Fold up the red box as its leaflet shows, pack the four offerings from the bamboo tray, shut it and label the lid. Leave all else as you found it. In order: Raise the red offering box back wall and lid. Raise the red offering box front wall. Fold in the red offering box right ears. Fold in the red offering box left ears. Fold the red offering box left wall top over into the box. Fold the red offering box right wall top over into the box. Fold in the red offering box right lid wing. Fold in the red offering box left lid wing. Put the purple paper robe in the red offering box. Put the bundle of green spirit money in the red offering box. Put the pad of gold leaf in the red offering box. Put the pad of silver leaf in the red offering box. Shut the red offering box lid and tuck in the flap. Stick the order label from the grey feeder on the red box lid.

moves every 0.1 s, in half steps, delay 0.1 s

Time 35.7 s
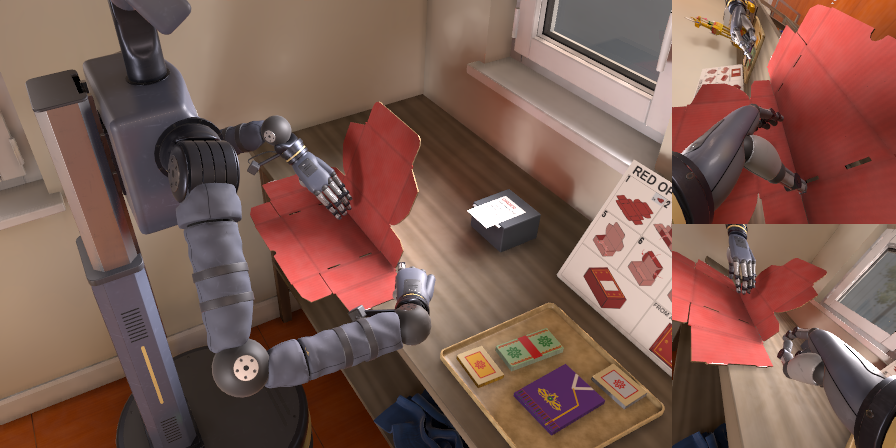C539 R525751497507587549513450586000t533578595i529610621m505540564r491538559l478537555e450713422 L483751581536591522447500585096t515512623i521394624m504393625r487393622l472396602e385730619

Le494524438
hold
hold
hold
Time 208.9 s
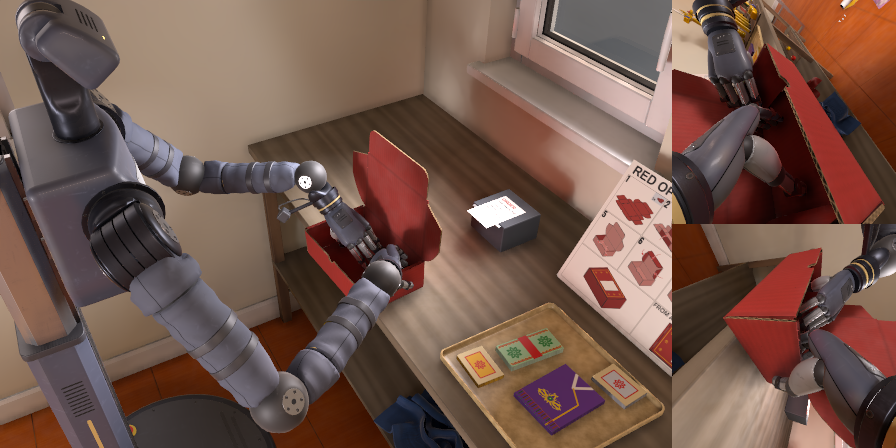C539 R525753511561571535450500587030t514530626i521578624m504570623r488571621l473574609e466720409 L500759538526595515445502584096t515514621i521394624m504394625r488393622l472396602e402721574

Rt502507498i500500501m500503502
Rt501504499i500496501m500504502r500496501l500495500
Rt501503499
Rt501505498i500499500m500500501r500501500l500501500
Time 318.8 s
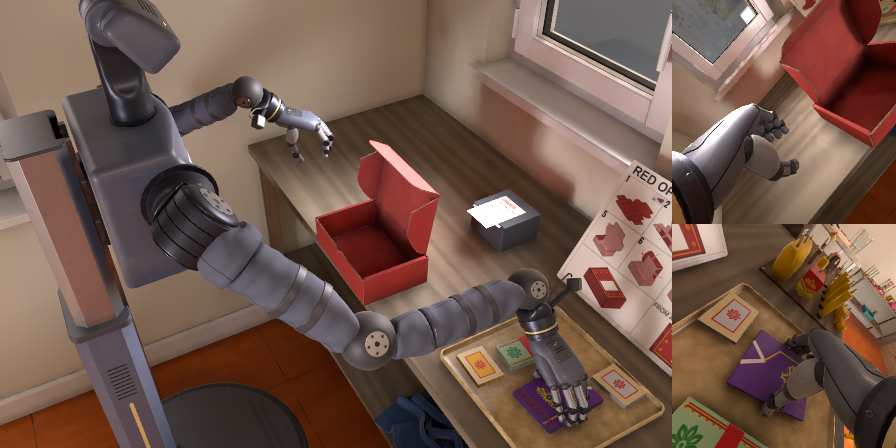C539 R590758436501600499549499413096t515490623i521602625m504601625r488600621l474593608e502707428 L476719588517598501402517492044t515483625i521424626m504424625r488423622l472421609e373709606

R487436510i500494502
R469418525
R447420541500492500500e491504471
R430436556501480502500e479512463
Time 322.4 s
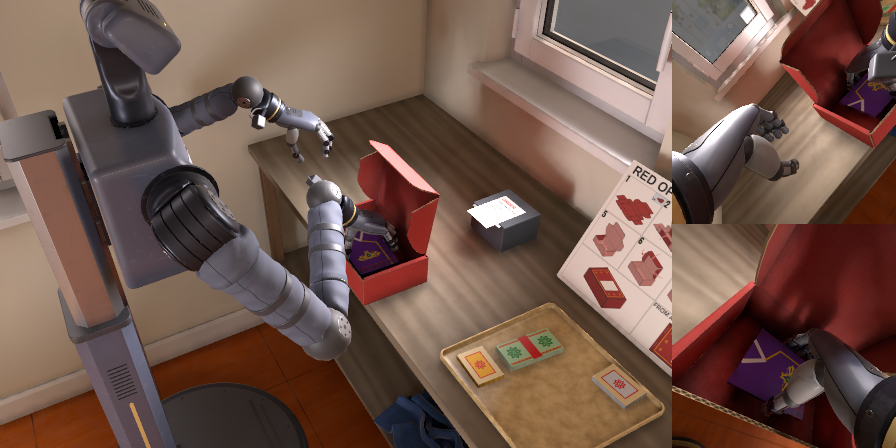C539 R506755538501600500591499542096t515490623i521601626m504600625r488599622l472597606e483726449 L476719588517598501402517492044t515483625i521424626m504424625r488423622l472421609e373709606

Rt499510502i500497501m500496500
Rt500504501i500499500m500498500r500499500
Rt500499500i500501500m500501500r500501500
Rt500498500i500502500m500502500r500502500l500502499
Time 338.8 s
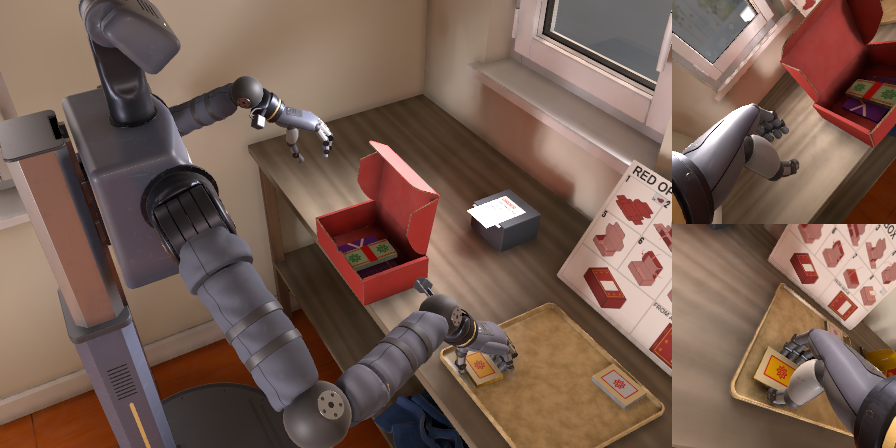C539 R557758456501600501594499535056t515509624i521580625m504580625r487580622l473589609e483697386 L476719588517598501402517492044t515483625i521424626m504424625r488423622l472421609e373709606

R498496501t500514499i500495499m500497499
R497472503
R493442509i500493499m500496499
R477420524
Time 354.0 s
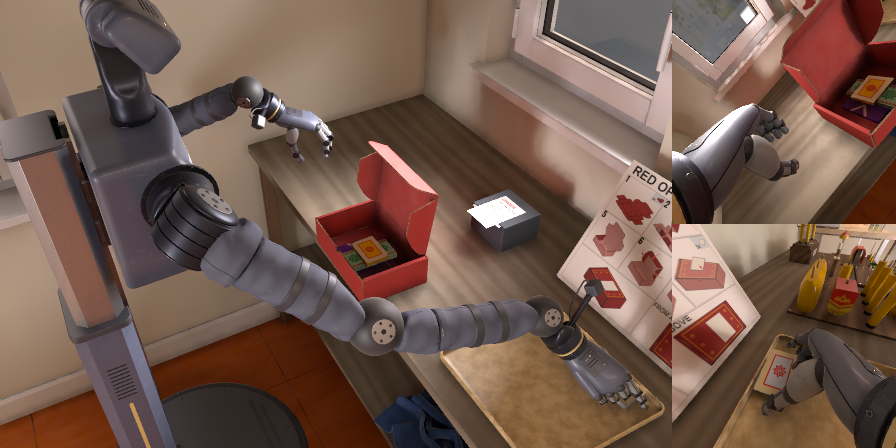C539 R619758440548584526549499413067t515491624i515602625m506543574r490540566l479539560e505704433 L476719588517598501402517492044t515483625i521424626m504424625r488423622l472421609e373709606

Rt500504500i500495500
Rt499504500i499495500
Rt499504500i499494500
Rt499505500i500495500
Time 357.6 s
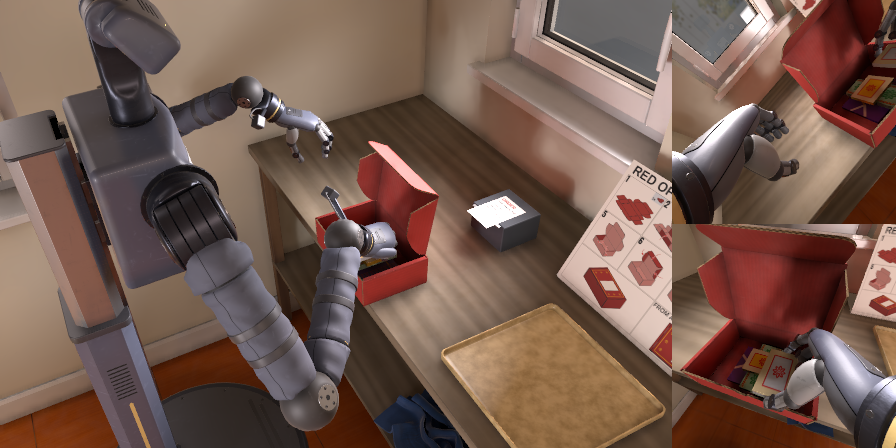C539 R505737524478584550591499542053t516498624i515588625m506545563r490542556l478542551e478722411 L476719588517598501402517492044t515483625i521424626m504424625r488423622l472421609e373709606

R497502562
hold
R499500498
hold
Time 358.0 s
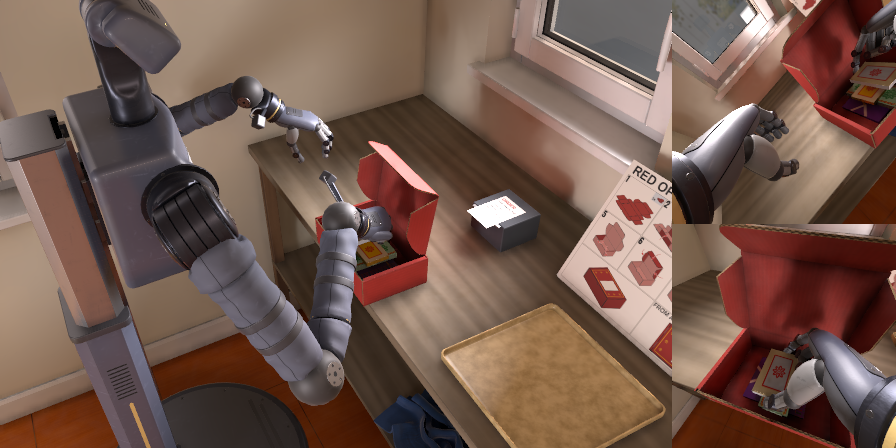C539 R504738535478584550591499542053t516498624i515588625m506545563r490542556l478542551e480726425 L476719588517598501402517492044t515483625i521424626m504424625r488423622l472421609e373709606

hold
hold
R516528507
R529556512500498500500
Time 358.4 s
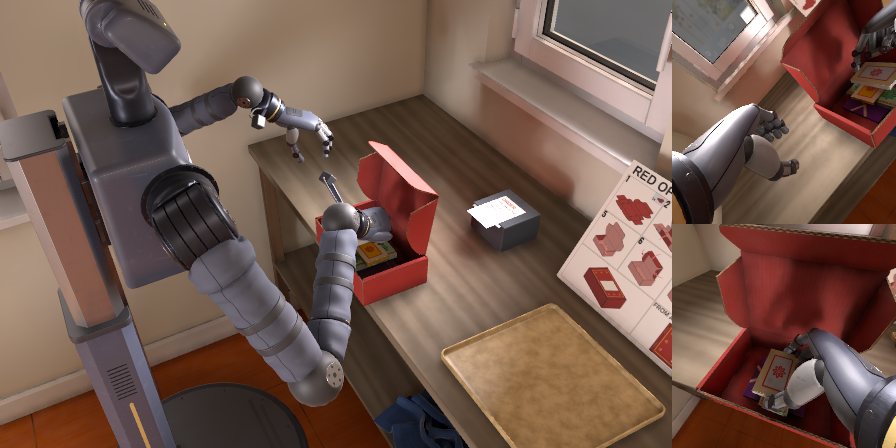C539 R505738535479584550591499542053t516498624i515588625m506545563r490542556l478542551e480726425 L476719588517598501402517492044t515483625i521424626m504424625r488423622l472421609e373709606

R521560509
R508544503
R500522500t502513501r500501500
R499506498t501510501i500491500
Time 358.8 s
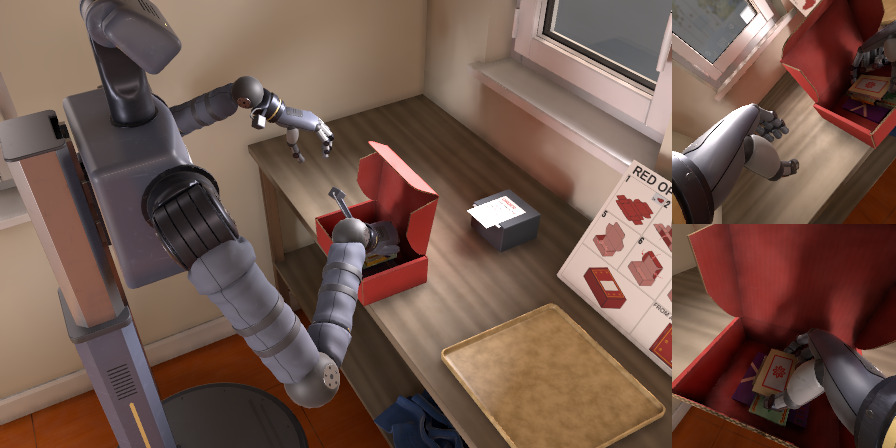C539 R508750537478584550591499542053t516498624i515588625m506545563r490542556l478542551e478727425 L476719588517598501402517492044t515483625i521424626m504424625r488423622l472421609e373709606

Rt500503500i500497500r500500499
Rt499499500i500501500r500499500
Rt499498500i500502500
R500500500t499497500i500503500
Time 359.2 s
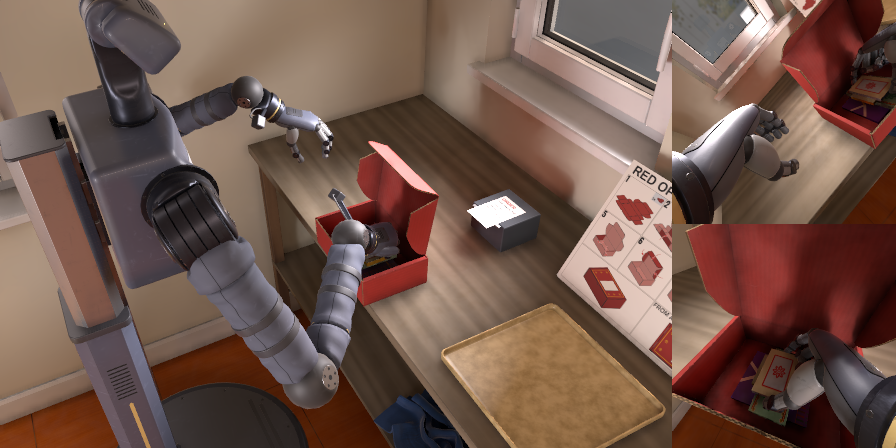C539 R508750537478584550591499542056t516496624i515589625m506545563r490542556l478542551e477727425 L476719588517598501402517492044t515483625i521424626m504424625r488423622l472421609e373709606

Rt500496500i500504500
Ri501508500m500499505r500498503l500498504
Rt500500501m500500506r500499506l500499503
Rt499503500i500504500m500500506r500499505l501498506
Ri500501500m500500506l501499503
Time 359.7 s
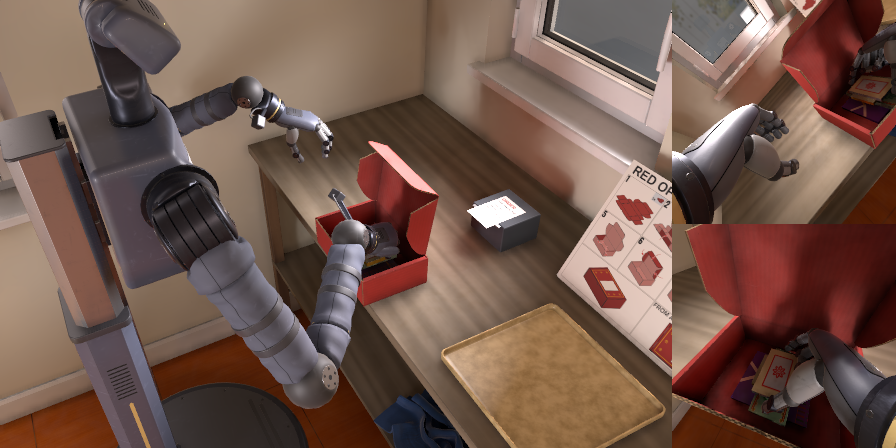C539 R508750537478584550591499542064t516492624i515597625m506544567r490540559l478540553e477727425 L476719588517598501402517492044t515483625i521424626m504424625r488423622l472421609e373709606

R499492498m500499505r500500502 L504494500500498500500
R497458493m500499504r500500502l500500502 L524464501499492503500
R493428481r500500502 L545430504500486504500
R484442450r500500502 L555412504500482504500
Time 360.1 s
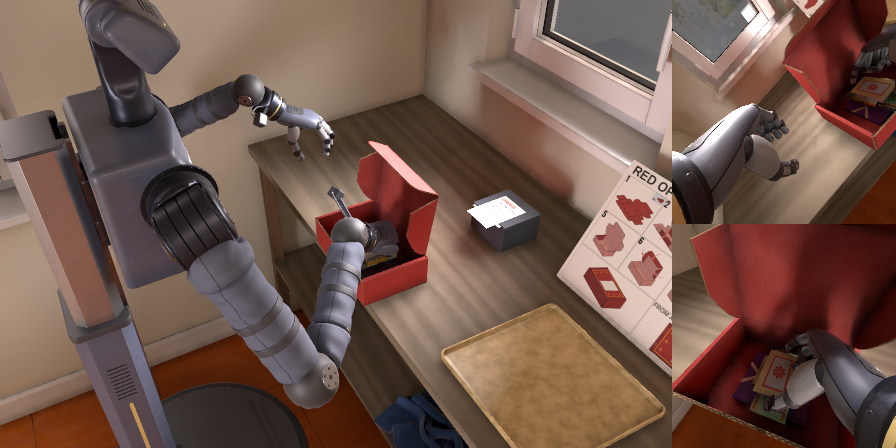C539 R508746536478584550591499542061t515495624i515598625m506544573r490540563l479539557e478726425 L478716588517599501402517490044t515483625i521424626m504424625r488423622l472421609e378709606

R476472419r500500502l500500502e491476418 L557412503499482507500
R471486402r500500502e482466395 L558412498499482507500
R479486399e480454390 L560416493500482504500
R497486402e487438391 L563430481500482504500
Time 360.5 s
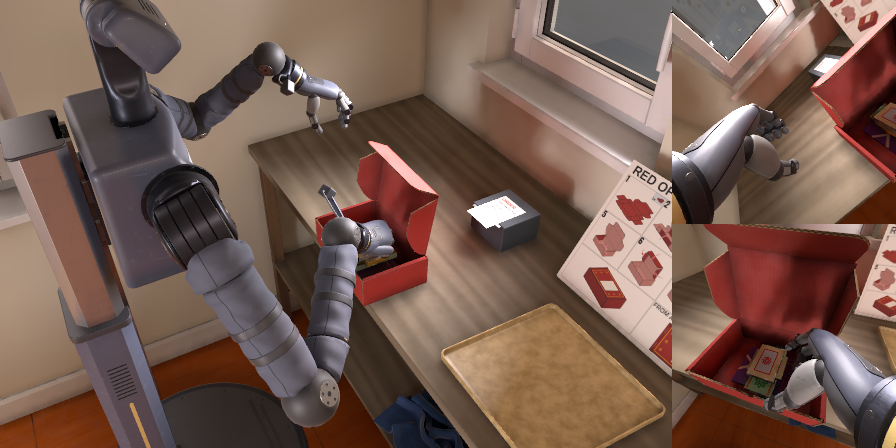C539 R504737521478584550591498542061t515495624i515598625m506543574r490540565l478539559e477721410 L490698589511599502403512477044t515483625i521424626m504424625r488423622l472421609e405704609

R520484406501500497500l501500500 L568446466499484507500e603438493
R543480409502500488500 L570466448499488507500e585430496
R559476416505498474500 L567484436498490505500e573438488
R572470432508498456500 L565502426497492503500e568458475
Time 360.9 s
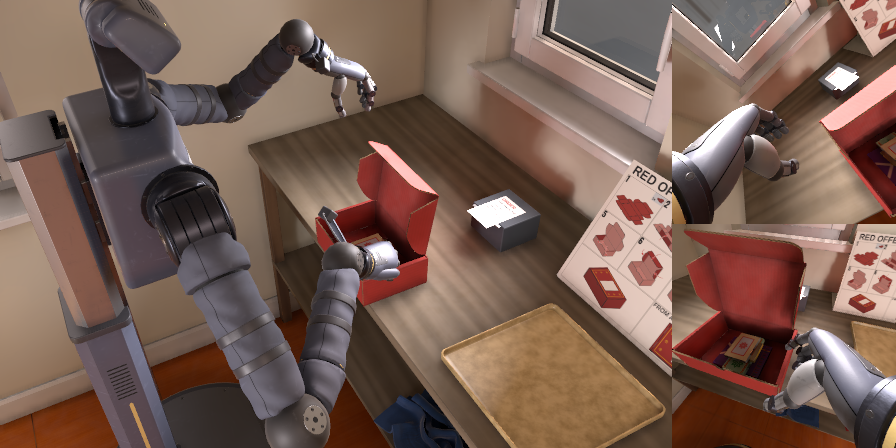C539 R507734500482584551591495542061t515495624i515598625m506543574r490540566l479539559e475705387 L504686582506600502406507465044t515483625i521424626m504424625r488423622l472421609e428691608

R579470449509498442500 L564512423499494503500e569478457
R581472459511498437500 L562518419499496503500e569492442
R580474464511498435500 L562518419497496503500e565494437
R580476464511498435500 L560518418497496503500e561480441
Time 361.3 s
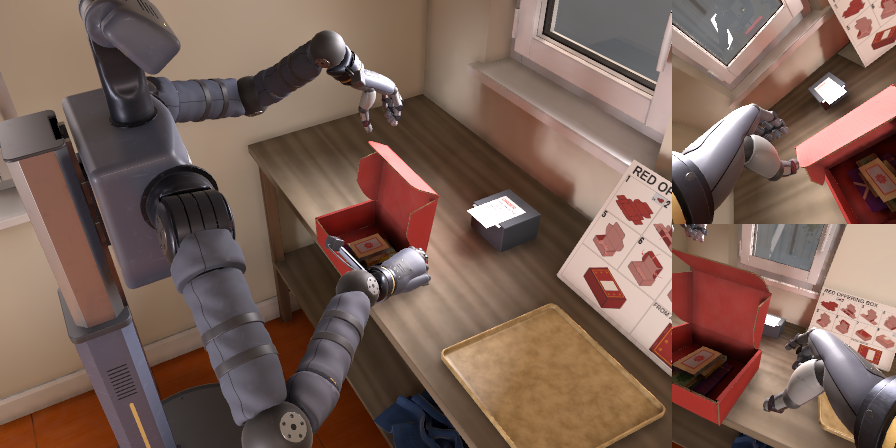C539 R525727488513582556580458542061t515495624i515598625m506543574r490540566l479539559e468695376 L518688565503600501408503460044t515483625i521424626m504424625r488423622l472421609e443685599

R575478466510498440500 L556516424499496503500e551462456
R546488480507500463500 L533510454499496503500e530468477
R515498494 L512504487
hold
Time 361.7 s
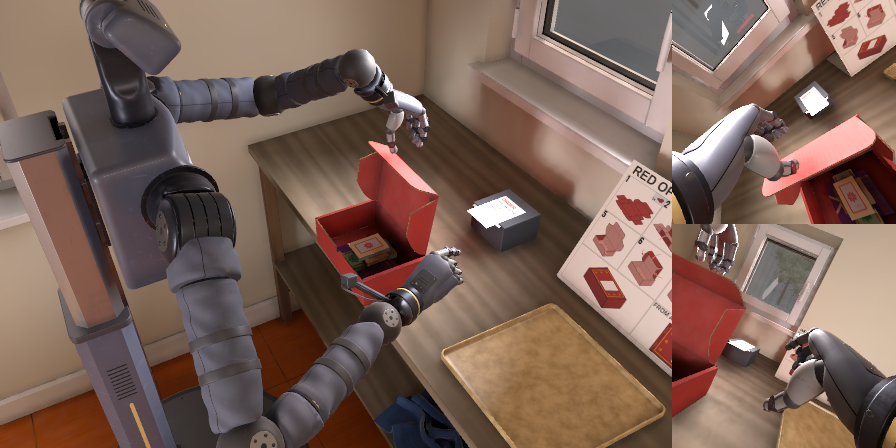C539 R541722481542566562556428540061t515495624i515598625m506543574r490540566l479539559e459705379 L529691550499600501409500458044t515483625i521424626m504424625r488423622l472421609e454679589

L497498503
hold
L499500498
R501500502t500509500i500491500 L497516499e493500509
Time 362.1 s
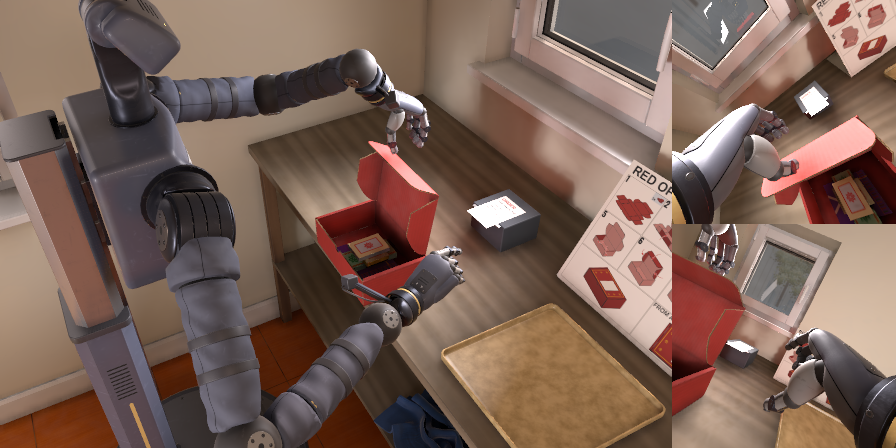C539 R541722482543566562556427539061t515495624i515598625m506543574r490540566l479539559e458706380 L529691550500600500410500457044t515483625i521424626m504424625r488423622l472421609e454679589

R501498504t500513500i500488500 L494546502e484504519
R502498506t500512500i500488500 L485562500e478520520
R500498506500502500500t500512500i500488500 L468558489
R502498506t500512500i500488500 L455548479
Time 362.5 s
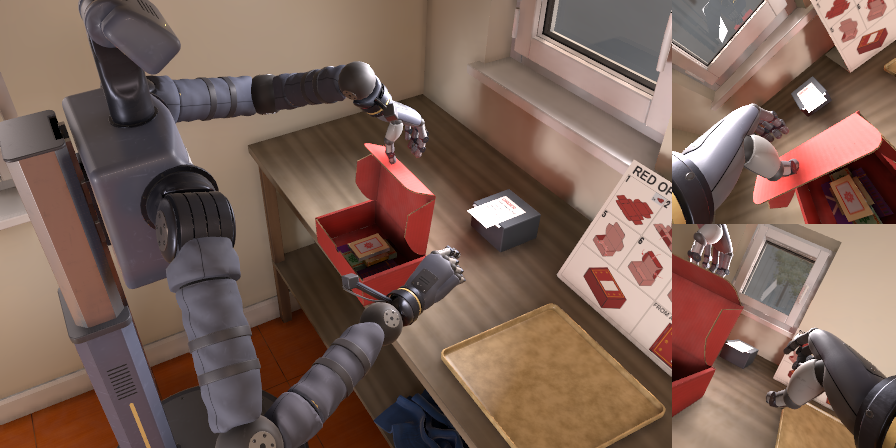C539 R541722482543566562556427539044t515506624i515587625m506543574r490540566l479539559e459706380 L527699550500600500410500457044t515483625i521424626m504424625r488423622l472421609e451680592

R502496506t500512500i500488500 L447544476501500497500
R502498506499502498500t500510500i500488500 L445542475503500492500
R503498507t500509500i500495500 L439538473509500484500
R503498507500502500500i500495500 L437540471513500478500
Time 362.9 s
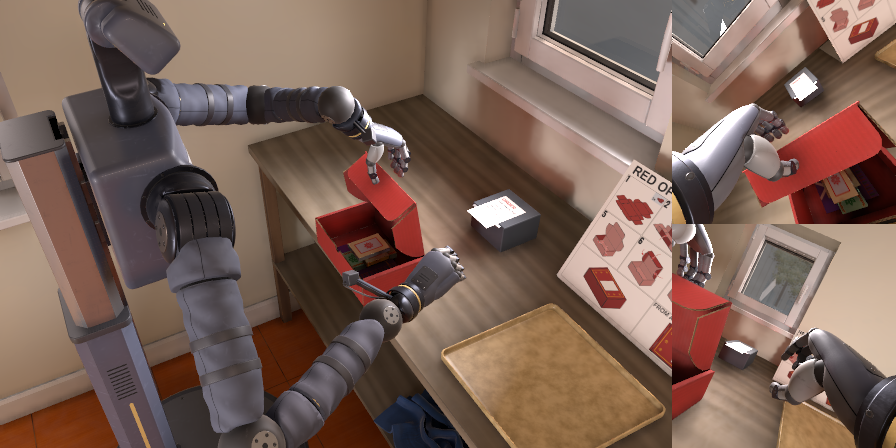C539 R542721483544566561556427538023t515520624i515573626m506543574r490540566l479539559e459707381 L517708545503600501410503457044t515483625i521424626m504424625r488423622l472421609e446688594

R502498506t500501499i500495499 L439544473514500475500e470534510
R502498506t501501500i500497500 L445548475513500473500e470532506
R502498506t500502499i500497499 L450552477514500471500e468542500
R502500506500502500500t501507499i501494499m500500498r500500498l500500498 L455556479515500468500t500500499e465552493
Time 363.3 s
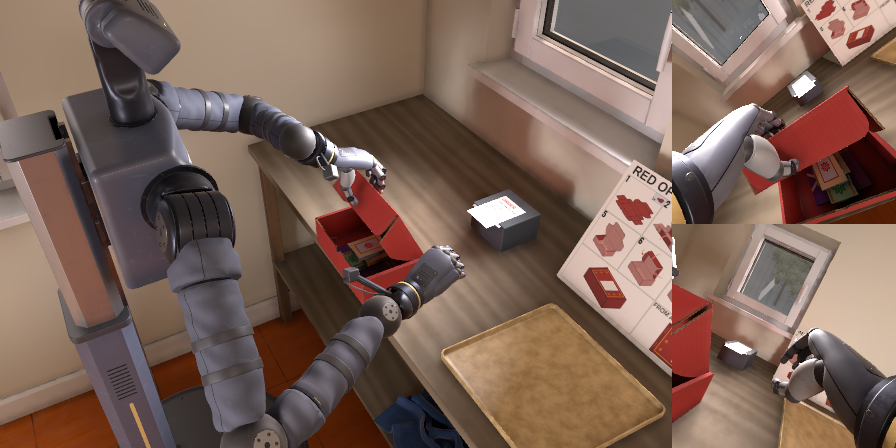C539 R542721485545566561557427538016t515524624i515567625m506543574r490540566l479539559e460708382 L505716539521597510412523459045t515483625i521423626m504423625r488423622l472421609e440695596

R502500506t500499500i500499500m500500501r500500501l500499500 L461558483515500468500
R502498506t500502500i500497500m500500499r500500499l500500499 L471546488512500476500
Rt500498501i499504501m500500502r500500501l500500501 L487524494m499501500
Rm500500501 L498510501501500497500t500496500i500503500m500501500r500505500l500505500
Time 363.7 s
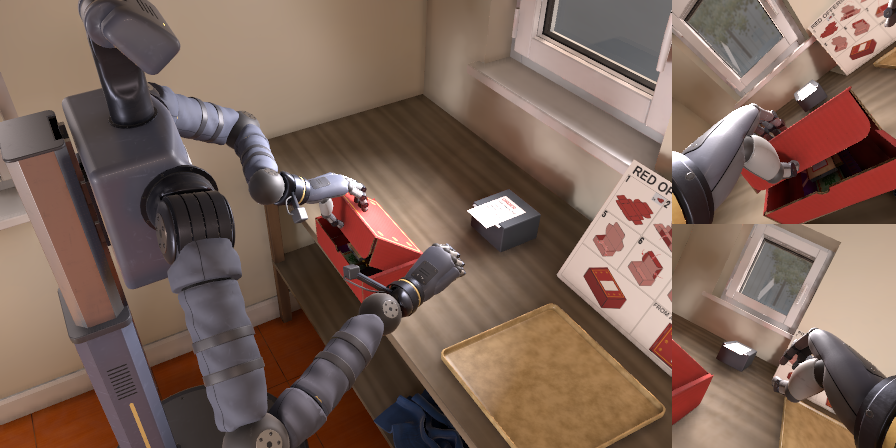C539 R542721486545566560557427537012t515527624i516565625m506543574r490540566l479539559e460709383 L497726536542589519419546462048t515485624i521423626m504423625r488423622l472421609e433705594

Ri499503500 Lt500491500i500505500m500502500
hold
L503502501i500504499r500501500l500502500
Lt501492499i500504499m500503499r500501500l500502500
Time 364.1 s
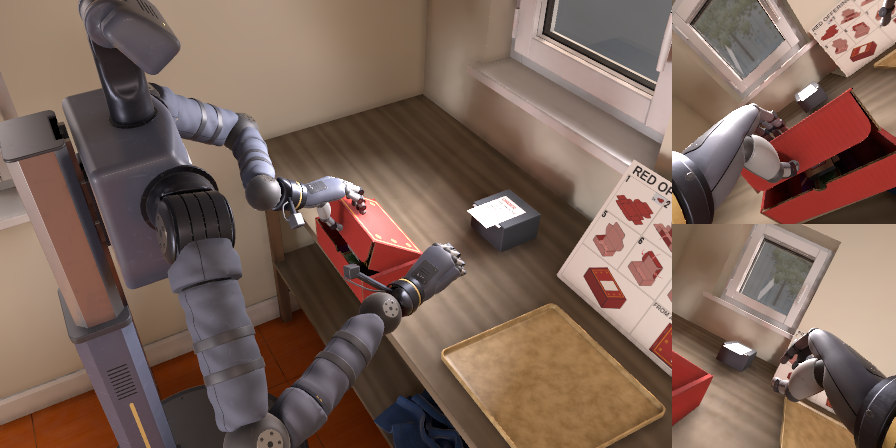C539 R543721486545566560557427537014t515526624i515567625m506543574r490540566l479539559e460709383 L497727536543588520420547463045t515484624i521424626m504423625r488426622l472426609e432705594

Li500504499r500502499
Lt501494500m500502500
Lt500496500i500503500m500501500r500501500
L500504500t500498500i500502500
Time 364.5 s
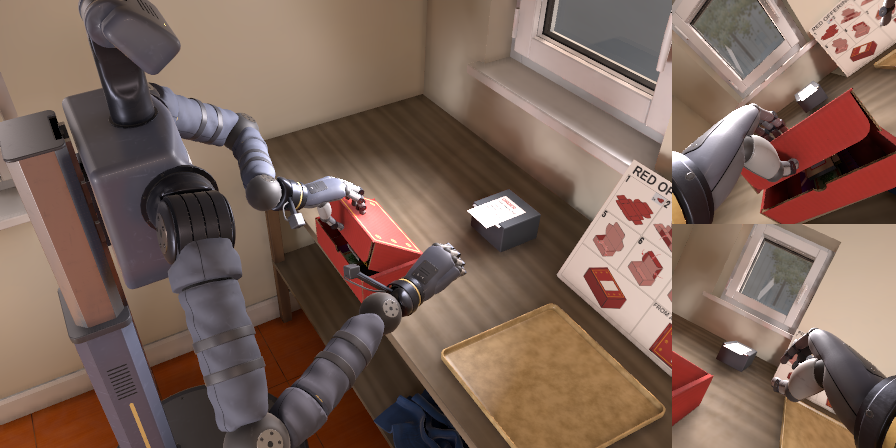C539 R543721486545566560557427537014t515526624i515567625m506543574r490540566l479539559e460709383 L497727536543588520420547463043t515482624i521425625m504424625r488426621l472428609e432705594

L492522497505500491500t500498500i500501500
L486540493507500484500t500499500
L486540493501502497500
L491530495493502516500i500501500m500500501e496504500
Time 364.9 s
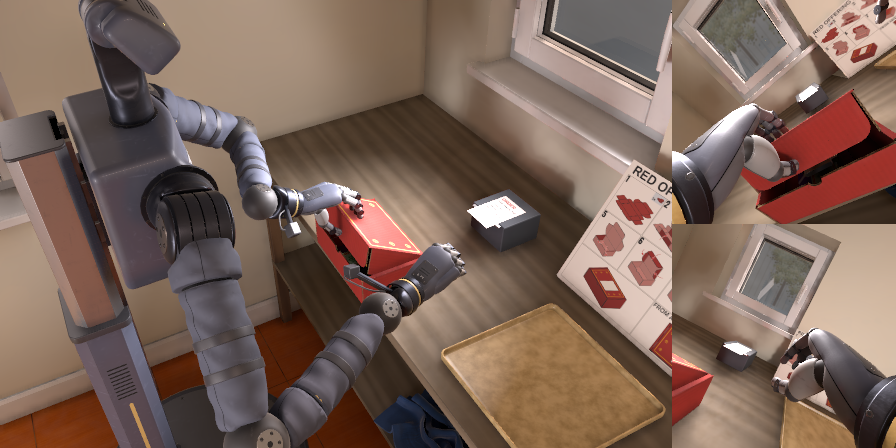C539 R543721486545566560557427537014t515526624i515567625m506543574r490540566l479539559e460709383 L495731535548585522423553464045t515484625i521425625m504424625r488426622l472428609e431708593

L497518499488500529500e503496501
L502510499486500534500t500498499e503494503
L500508500484500535500e504494500
R500500500 L500508500484500535500m500501500e504494500
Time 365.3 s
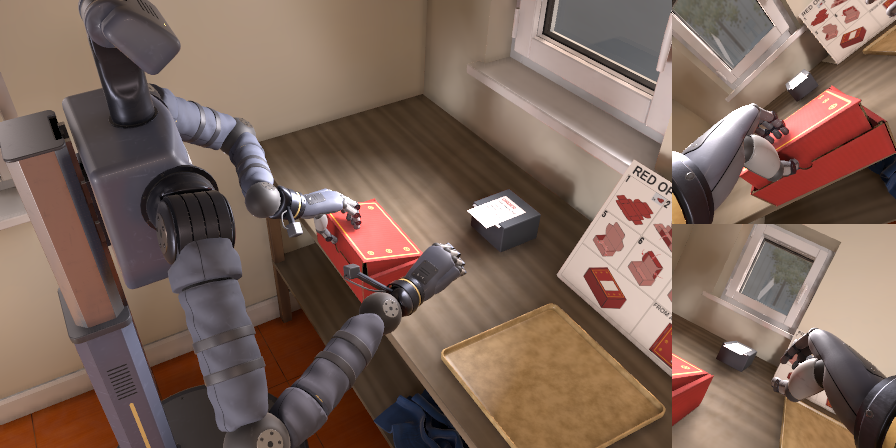C539 R543721486545566560557427537014t515526624i515567625m506543574r490540566l479539559e460709383 L493736534533593515415536461043t515482625i521425625m504424626r488427622l472428609e430708593

L500512500484500535500t500501500i500498500m500500499r500497500l500494500e504496500
L500518500485500532500m500501499
L497514499490500519500r500497500
L497506499
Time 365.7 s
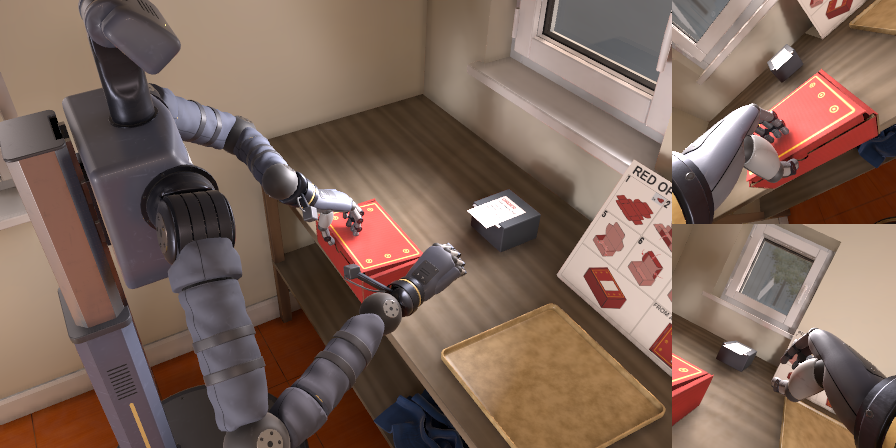C539 R543721486545566560557427537014t515526624i515567625m506543574r490540566l479539559e460709383 L493739533508600504409509459045t515483624i521424625m504422625r488425622l472423609e431707593

Lm500502500
L500500500i500501500
L500504500499500503500
L500512500498500505500
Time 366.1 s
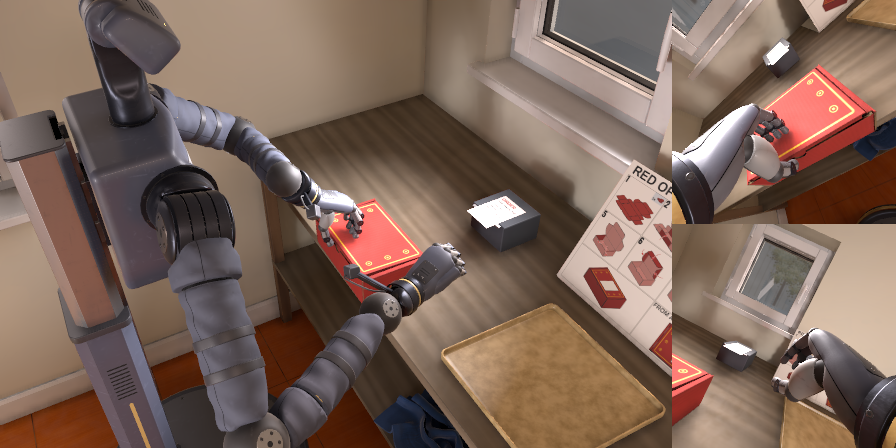C539 R543721486545566560557427537014t515526624i515567625m506543574r490540566l479539559e460709383 L492739533506600502409506458045t515483624i521424625m504424625r488423622l472422609e431707593

L498516501497500508500
L498518501496502510500
L501496504497512508500m500499500
L502472506500526504500
